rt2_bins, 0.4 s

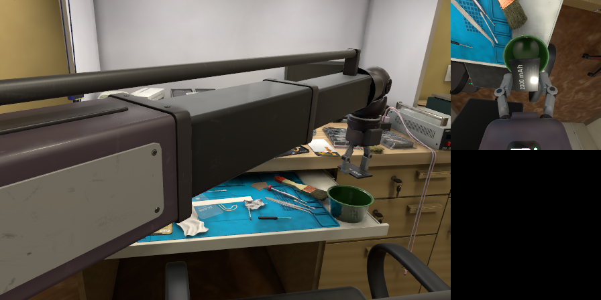R 750 571 124, 0 0 -100, 98 21 0, 43. Camera 325 -67 429, 17 92 -36, 98 -17 3

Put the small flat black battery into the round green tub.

0 128 128 102 128 128 128 120
